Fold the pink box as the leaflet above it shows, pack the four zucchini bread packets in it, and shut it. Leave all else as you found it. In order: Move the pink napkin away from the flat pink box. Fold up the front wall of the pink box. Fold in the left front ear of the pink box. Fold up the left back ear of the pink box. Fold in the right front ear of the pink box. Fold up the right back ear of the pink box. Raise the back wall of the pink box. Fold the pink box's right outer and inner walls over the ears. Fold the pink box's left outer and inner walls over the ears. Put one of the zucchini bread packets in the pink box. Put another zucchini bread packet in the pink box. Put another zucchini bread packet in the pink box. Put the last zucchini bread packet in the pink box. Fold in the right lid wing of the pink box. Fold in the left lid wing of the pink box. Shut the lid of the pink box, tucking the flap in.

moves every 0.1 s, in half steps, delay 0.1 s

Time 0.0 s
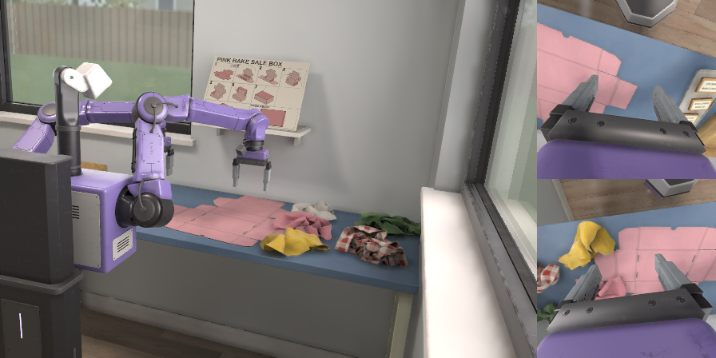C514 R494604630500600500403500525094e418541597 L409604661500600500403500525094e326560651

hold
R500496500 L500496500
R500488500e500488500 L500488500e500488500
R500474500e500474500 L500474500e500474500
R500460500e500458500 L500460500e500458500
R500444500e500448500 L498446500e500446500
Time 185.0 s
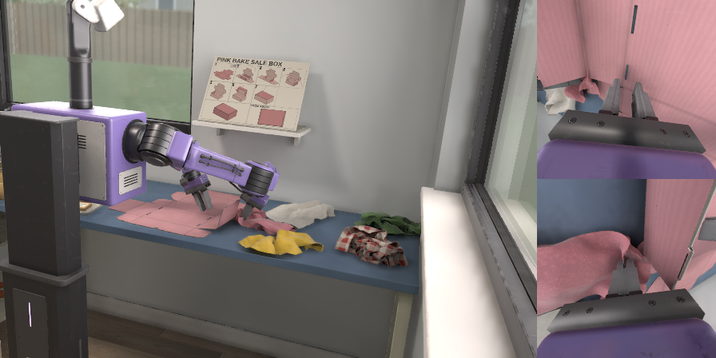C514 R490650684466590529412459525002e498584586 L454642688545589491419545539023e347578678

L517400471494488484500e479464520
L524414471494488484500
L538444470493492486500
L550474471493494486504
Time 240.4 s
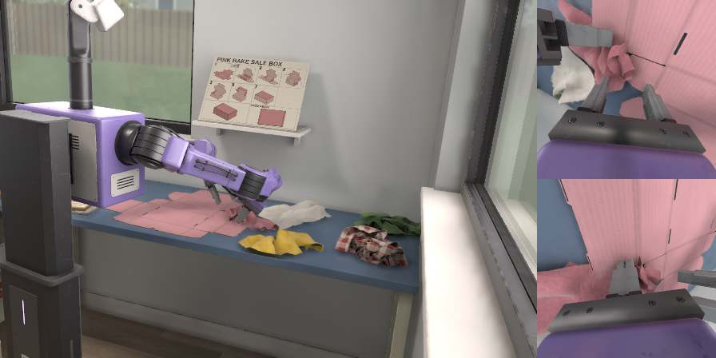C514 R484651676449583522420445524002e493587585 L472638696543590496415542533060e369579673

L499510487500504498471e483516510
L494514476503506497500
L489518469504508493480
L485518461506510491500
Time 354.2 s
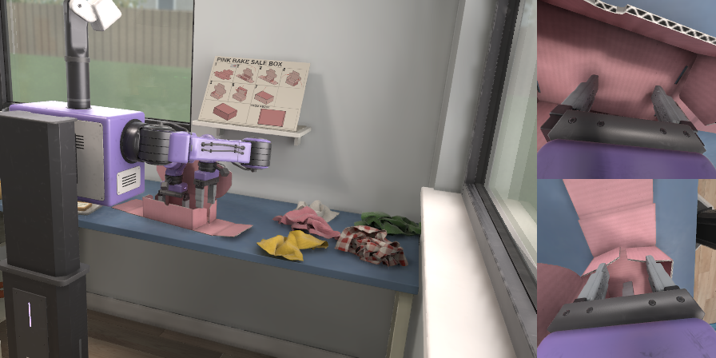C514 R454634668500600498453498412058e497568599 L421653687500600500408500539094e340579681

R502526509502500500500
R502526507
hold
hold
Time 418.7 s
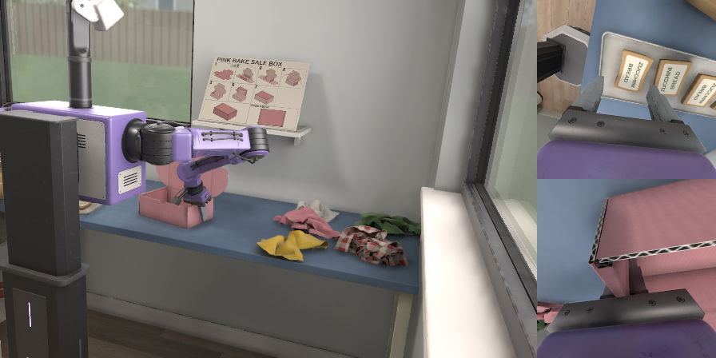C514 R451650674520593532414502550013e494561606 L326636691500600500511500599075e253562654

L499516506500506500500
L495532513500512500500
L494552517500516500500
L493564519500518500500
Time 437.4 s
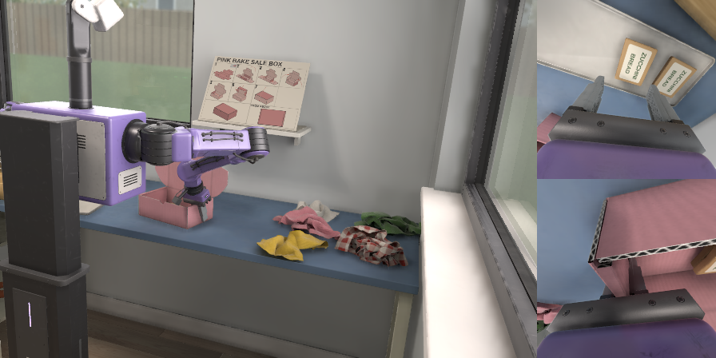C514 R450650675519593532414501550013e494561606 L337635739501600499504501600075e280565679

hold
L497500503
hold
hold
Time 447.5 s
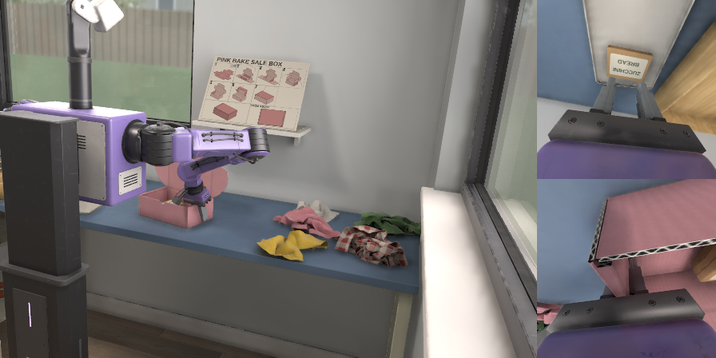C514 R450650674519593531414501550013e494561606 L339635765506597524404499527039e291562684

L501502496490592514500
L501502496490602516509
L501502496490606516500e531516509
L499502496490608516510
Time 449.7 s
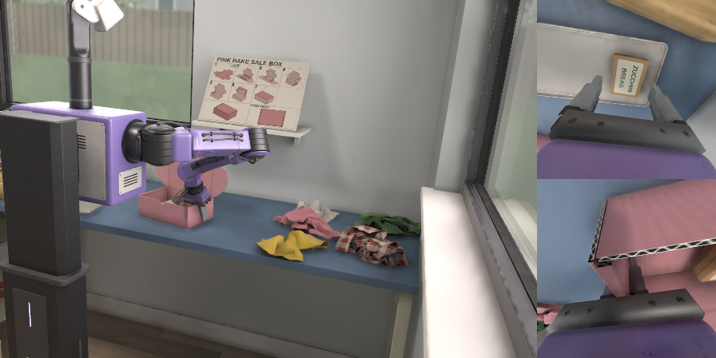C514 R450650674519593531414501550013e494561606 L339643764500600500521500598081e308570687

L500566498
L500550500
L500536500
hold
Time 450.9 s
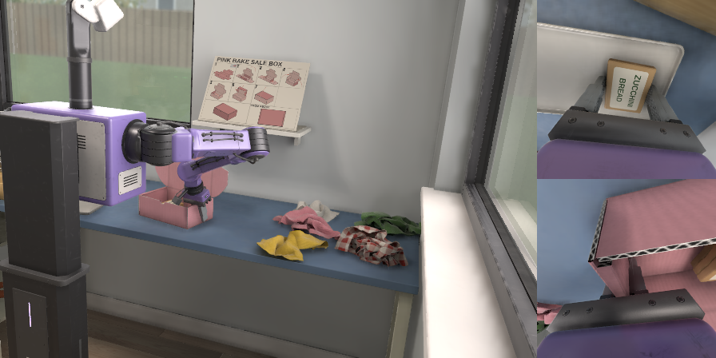C514 R450650674519593531414501551013e494561606 L339653763500600500521500598058e313575687

L500504500500500500497
hold
L500500500
L500490500
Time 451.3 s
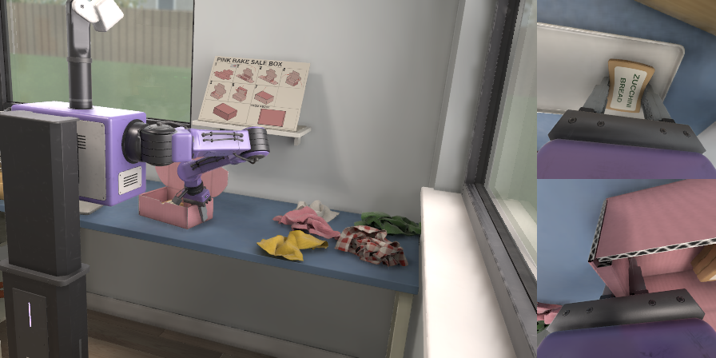C514 R450650674519593531414501551013e494561606 L339653763500600500521500598056e313575687

L500474500
L500446500e470478503
L498422500
L500412500
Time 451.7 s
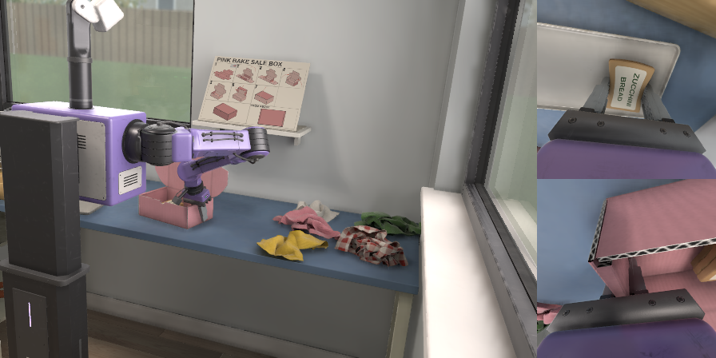C514 R450650675519593531414501550013e494561606 L339647763500600500521500598056e309573687

L498418500
L500442500
hold
hold
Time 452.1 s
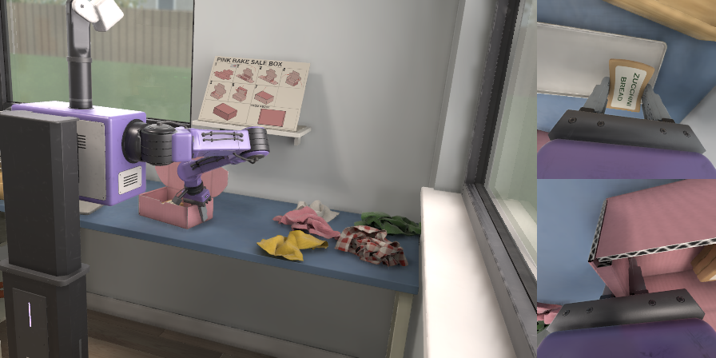C514 R450650674519593531414501551013e494561606 L339637763500600500521500598056e306568687

L500494500
hold
hold
hold
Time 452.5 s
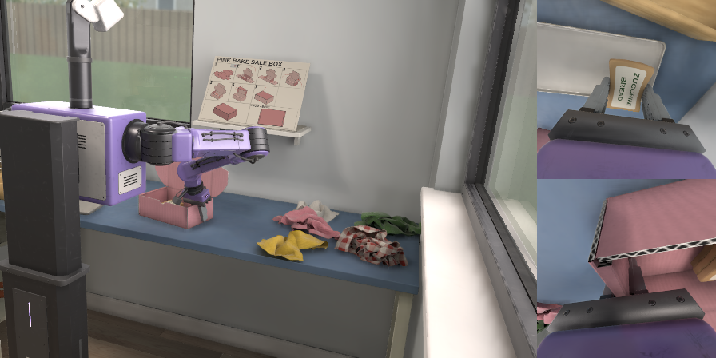C514 R450650674519593531414501550013e494561606 L339636763500600500521500598056e306567687

hold
L516496477500490500500
L533490448500476500500
L557482409500458500500e429478489
L575476378500442500500
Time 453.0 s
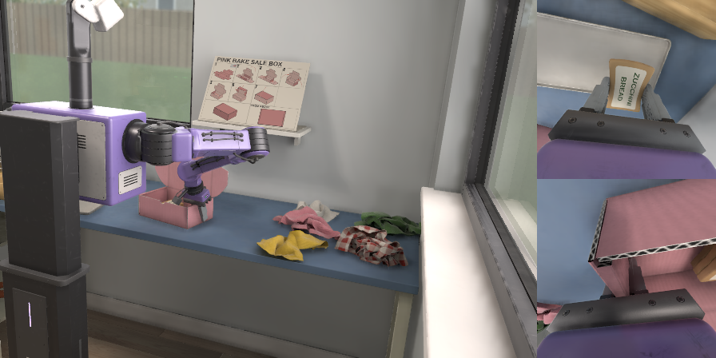C514 R450650675519593531414501550013e494561606 L342635758500600500512500599056e300565687

L588470357500434500500
L595470348498428500500
L597470345498426500500e473462491
R502500500 L599472345498426500500e491464496
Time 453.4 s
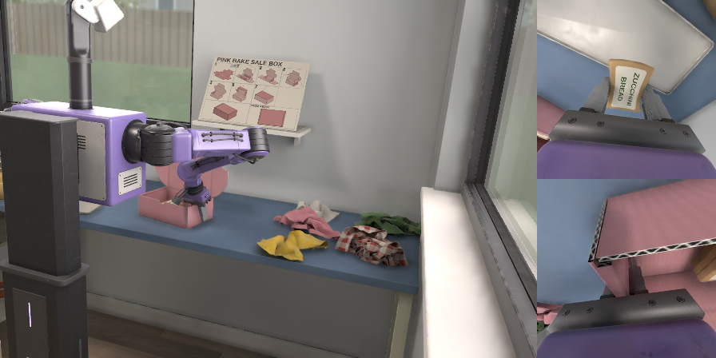C514 R450650674519593531414501551013e494561606 L356631737500600501477499597056e292560685

L605474348498428500500e516468504
L613476357498432500500
L628482371498438500500
L641490386498444500500e601468518
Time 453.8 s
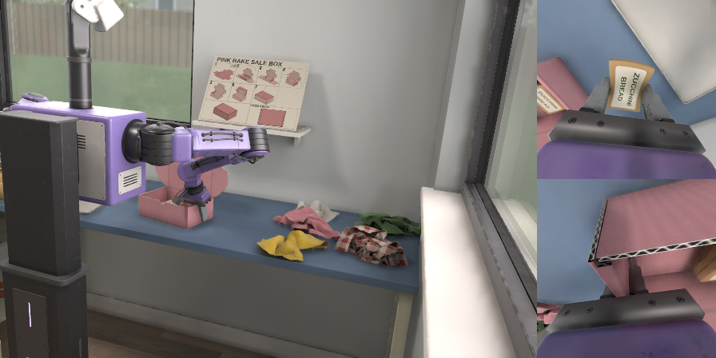C514 R450650674519593531414501551013e494561606 L372627716500600501444499583056e296554685

L653496397498448500500e621476517
L657500402498450500500e635482510
L658500407498452500500e642486501
L653508412500454498500e644492492
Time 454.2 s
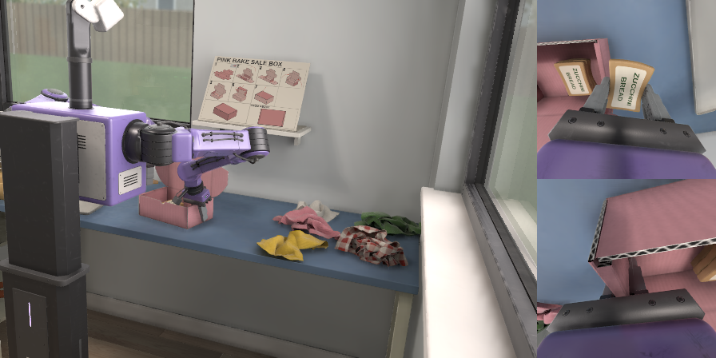C514 R451650675519593531414501550013e494561606 L395627701499600500424499565056e315551688

L636528430500464498500e629510486
L613552451500476498500e615528483
L579572472500486498500e584544485
L548580487e556548489
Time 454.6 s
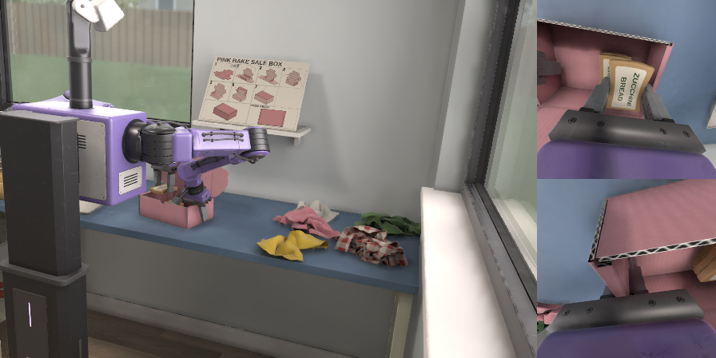C514 R451650674519593531414501551013e494561606 L414632692499600500415499552056e334553685

L524568495e532540493
L508550500e515530497
L502528500
hold
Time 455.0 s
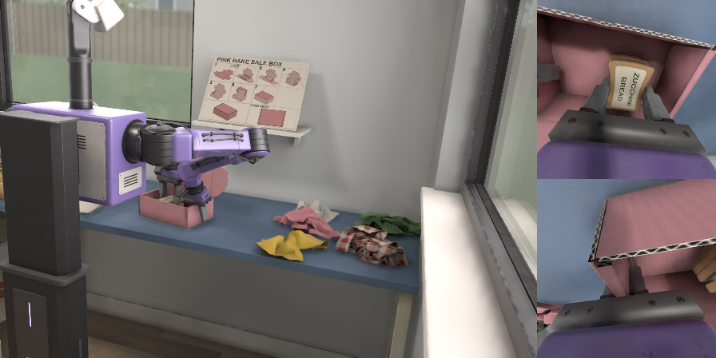C514 R451650675519593531414501550013e494561606 L417641691500600500414500551056e338558684

hold
hold
hold
hold
R500500500500500498510 L500500500500500500519
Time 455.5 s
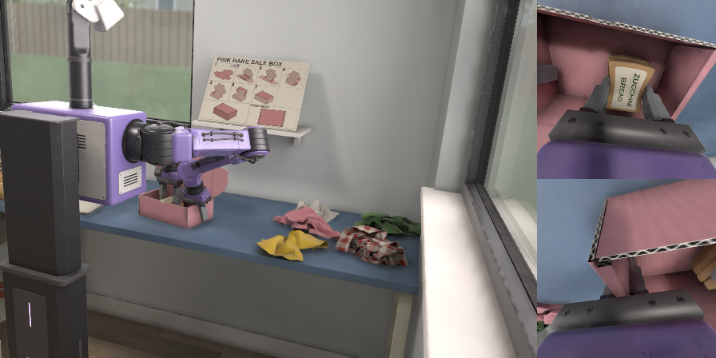C514 R451650675519593531414501550013e494561606 L417642691500600500414500551056e338559685

R500498500500500498504
R500496500500500498513 L500494500
R500476500 L500476500
R500450500 L498454500
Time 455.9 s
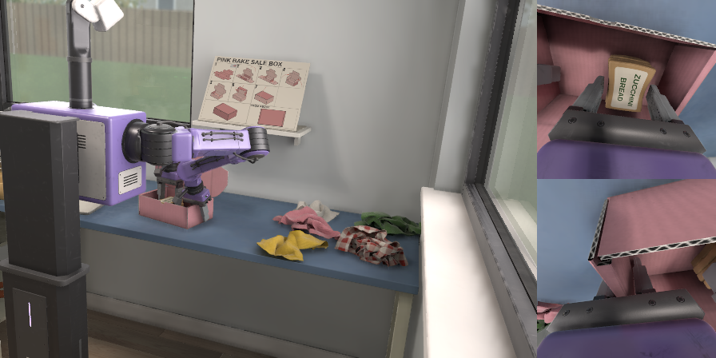C514 R451649674520593531414502550036e494561606 L417641691500600500414500551075e338558685

R500414500 L489432503
R500390500502498500500e511454470 L475424510505500497495e463456508
R501386494508484502500e522464442 L449436523510500494500e429460514
R505400487516466504500 L424458535514500491484e404470516
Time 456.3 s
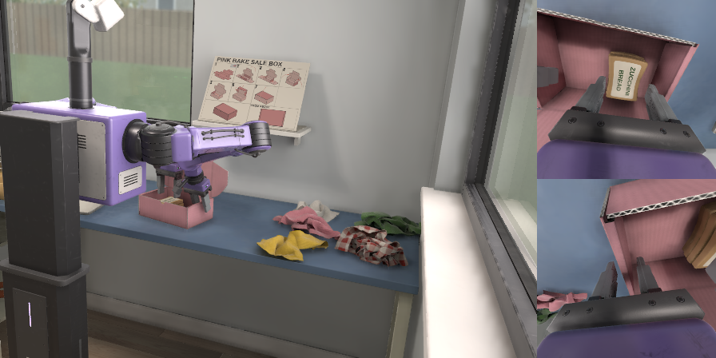C514 R451636674519593533413501549036e496555602 L414631692501600502414500551070e333552685

R512430474529438509500 L408478541517498490500e389478514
R518456461538414511492 L408492539517498490487
R521474456544404513500 L431508529
R520480453544406513500 L459522517
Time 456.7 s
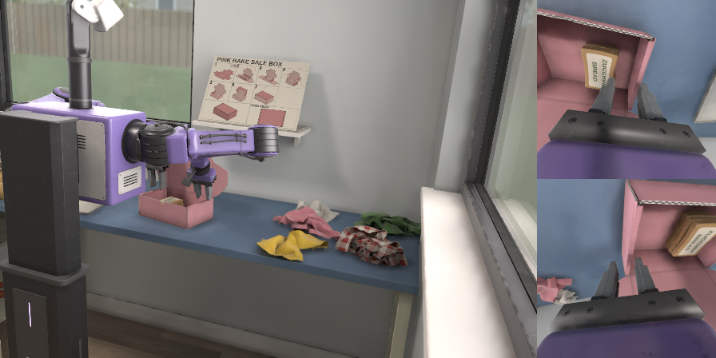C514 R453627670499587550401491514028e503558578 L401629698507599511414500551041e317549687

R520484460545412511495 L480534507
R525488475541420510500 L491540504
R533490490539426509500 L495542503
R541492500535432508492 L498542501500500500496
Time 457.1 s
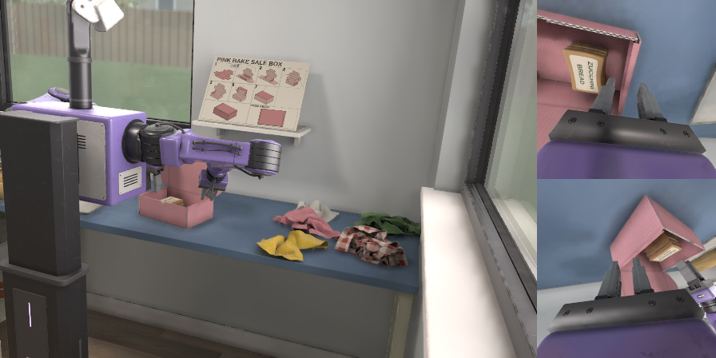C514 R456625664469574560406486469023e501562556 L398634699507599512414500551041e315551688

R551494510535432508500 L500534500e501522502
R563496521535432508500 L502524500
R571498532537430509500
R578496544536430511492 L500508502502500500487
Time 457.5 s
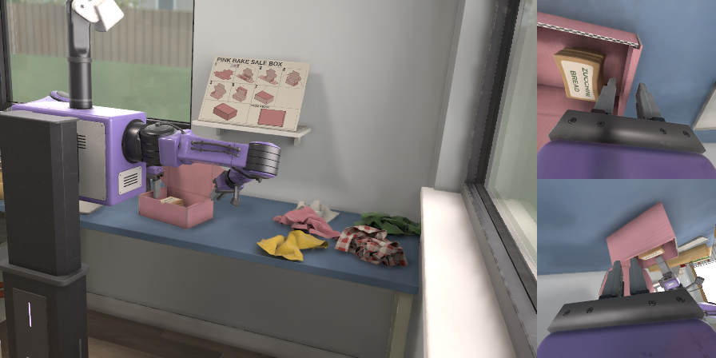C514 R465625666446563555423490437015e501562557 L398638699507599512414500551037e316554688

R582494559536432511500
R574492576531446509495 L500504500500500500486
R554492589521464507500
R518494587
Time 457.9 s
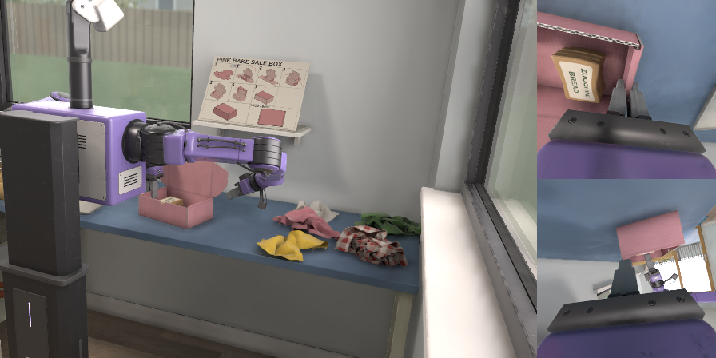C514 R476625676427552544447498415000e503562576 L398639699507599512414500551010e316554688

R477496569506494501500
R450498537
R439498504e501502488
R440498485500502500524
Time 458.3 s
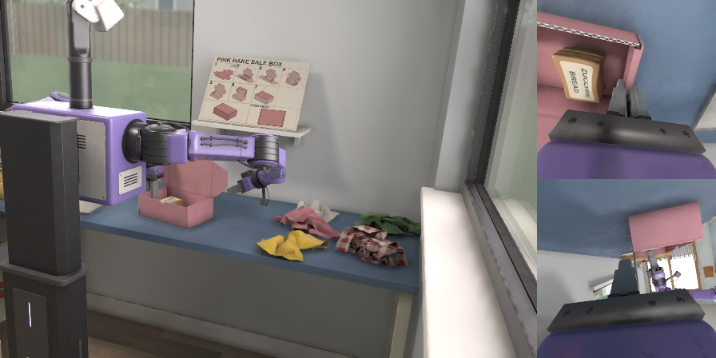C514 R472624684425550543450500414000e502563584 L398639699507599512414500551010e316554688

R441498481
R439494489501500502540 L498502500500500500497
R436486503504500507523 L500502500500500500508
R433478515509500514517
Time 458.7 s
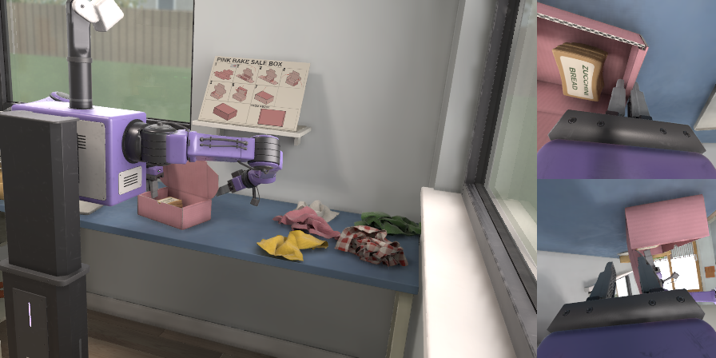C514 R463624681425550544449500414047e502563580 L398639699507599512415500552010e316554688

R433468523512500519500
R437462530515500524500
R442458535514500526500
R447460539513500524495
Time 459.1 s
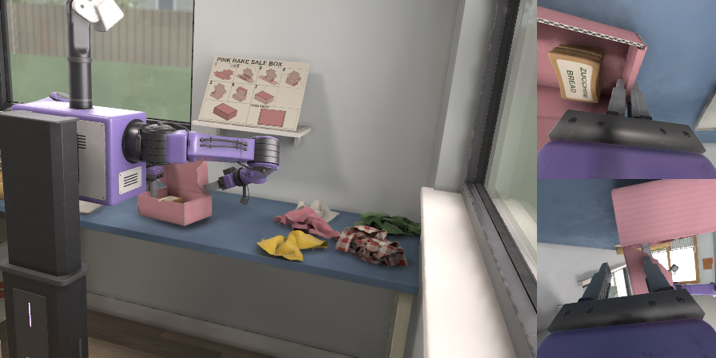C514 R454619685420539547450500414057e502564583 L398639699507599512414500551010e316554688

R455468543511500521500
R468478540509498514486
R478488532504496509500
R484494523501492504488
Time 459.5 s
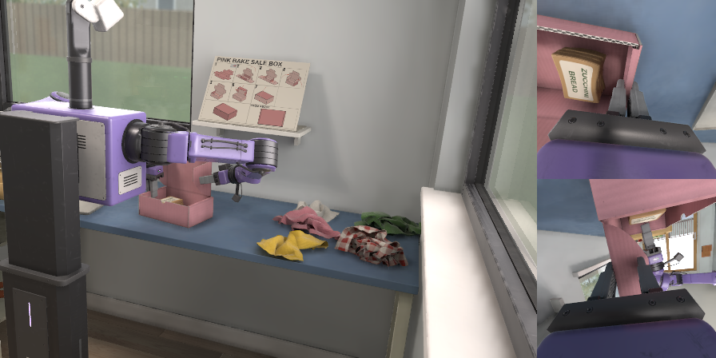C514 R449615691417529548450500413038e501566587 L398639700507599512414500550010e316554688

R486498515500490502500
R489502512500490500490
R494502509500492500488
R492502506500494500492
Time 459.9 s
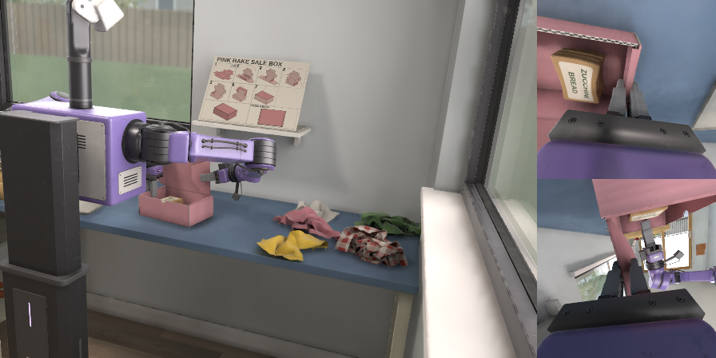C514 R448614693415528544454500411014e500566591 L398639700507599512413500550010e316554688

R493502504500496500493
hold
hold
hold
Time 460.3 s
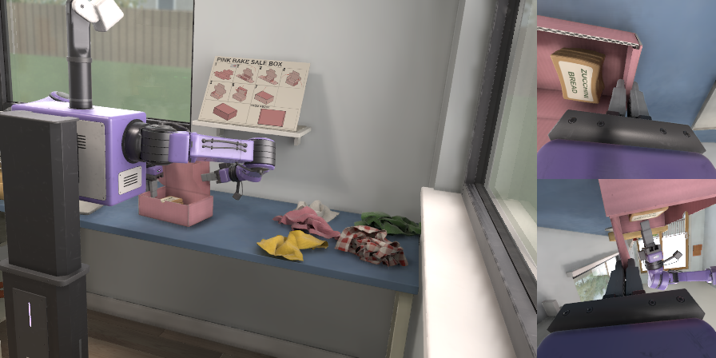C514 R448614693414528543455501410007e500567592 L397639700506599512414499550010e316554688

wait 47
L505502497
R495504503498498501500 L502502499500502500510
R499502506498496501500 L502502500500502500504
R504502507498494500500 L497502503500502500511
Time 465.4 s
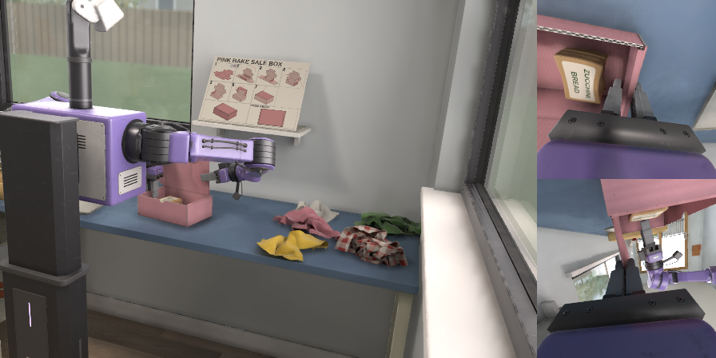C514 R448614693414528542456500410007e499567593 L397639700506599512414499551015e316554688

R504500507
R505500505500496500500 L500498500499500498519
L498486500
L498468500500502498500
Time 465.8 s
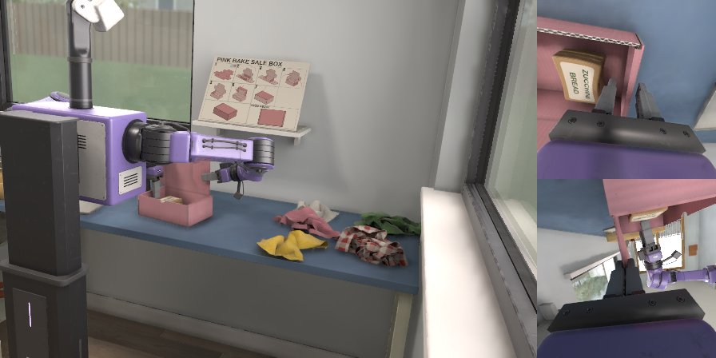C514 R448614694413528540459500409007e499567595 L397639700507599512414500551036e315554688

L496442501501510494500
R500500500 L491424504506522485493e444478495
L477426509509546469500e387504489
L466438512514570452495
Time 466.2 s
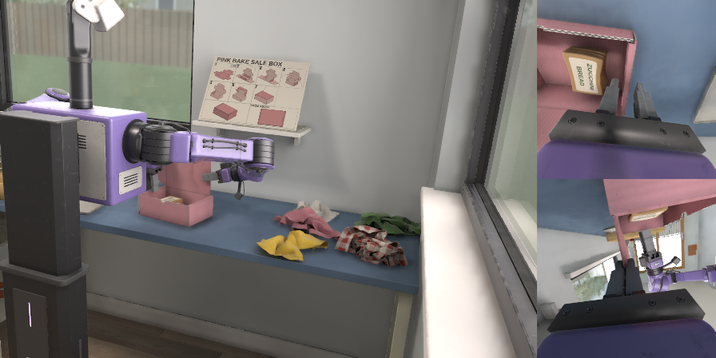C514 R449614694413528540459500409007e499567595 L397629700514598513419504558029e309551687

L455452514517590438500
L451458515518600432494
L452460521519602431500e351572437
L456462528520600433491e385576439
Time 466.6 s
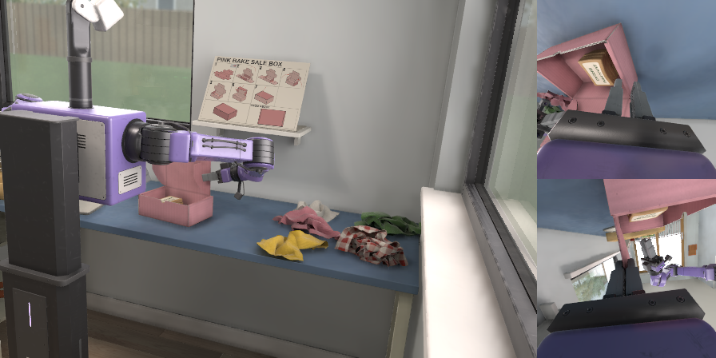C514 R448614694413528540459500409007e499567595 L390623702549587504459519589018e283559681

L466466556520598433500e434584457
L473470584521598431492
L484474609520594433500
L494476620518590432500
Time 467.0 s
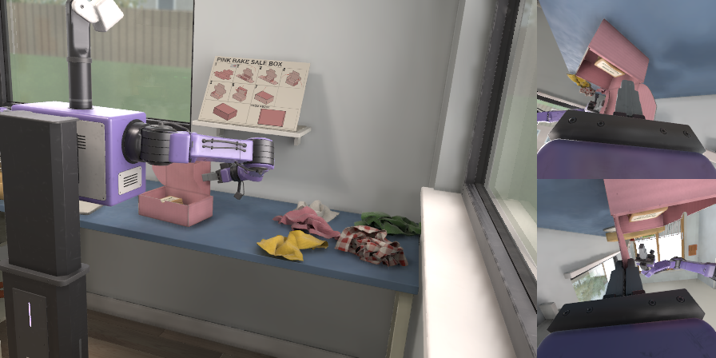C514 R448614694413528540459500409007e499567595 L385618712571567480514515598000e277571677

L511480616516572444500
L532486605510550459500
L553492570
L568494527e593512523
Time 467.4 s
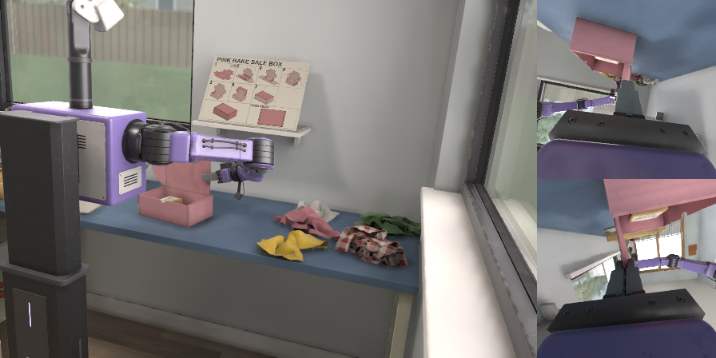C514 R449615694413528540459500409007e499567595 L388616729576551460546502589000e296577684

L561496486503504497500
L538498456
L513500437
L501500430
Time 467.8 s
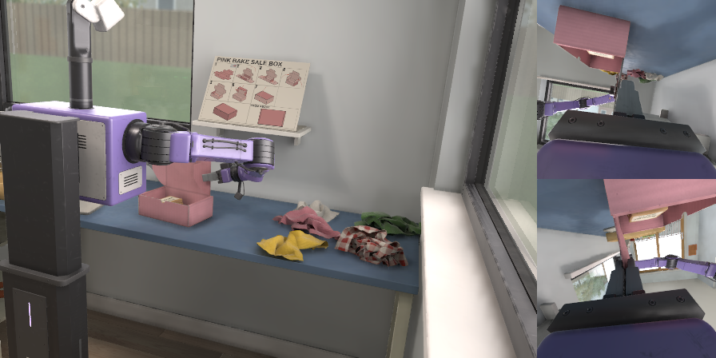C514 R449615694413528540459500409007e499567595 L395615725576550459548500588000e299578684

L501500426
L512500427
L522500425
L530500427
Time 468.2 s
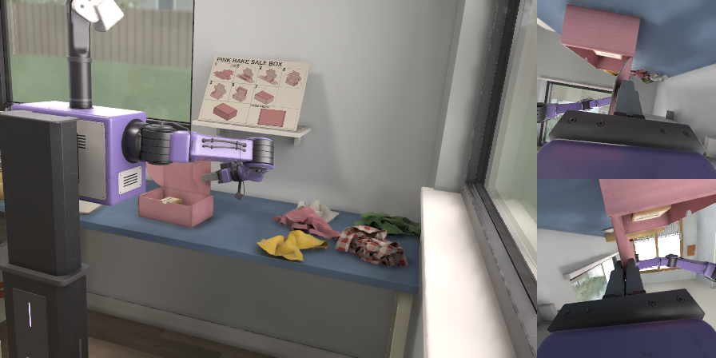C514 R449615694412528539460500408008e499567595 L396615715576550459547500588000e291578682

L533500430
L535500432e489508493
L528500445
L520500462
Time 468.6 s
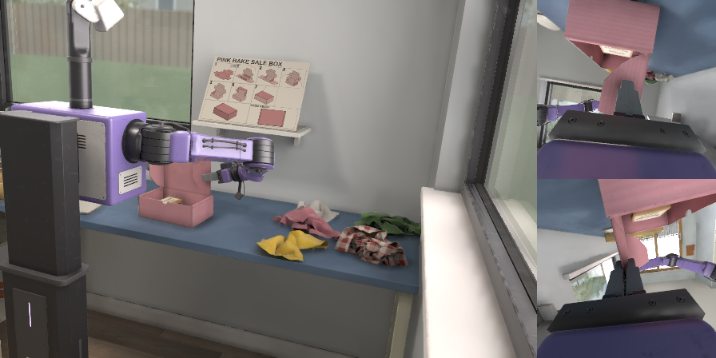C514 R449615694412528539460500408007e499567595 L401616705576550459547500588000e289579681

L511498478
hold
hold
hold
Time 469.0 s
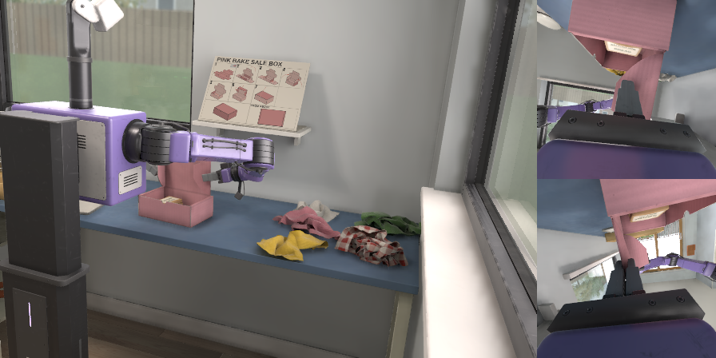C514 R449615694412528539460500409007e499567595 L402615703576550459547500588000e289579681

hold
R498498501500502500504
hold
R498498501500502500495
R498500500500502500494
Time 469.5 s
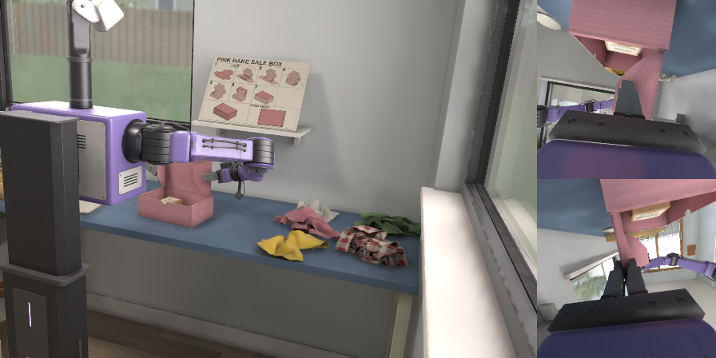C514 R449614694412528539459500409008e499567595 L402615702576550459547500588000e289579681

R500500500
hold
hold
hold
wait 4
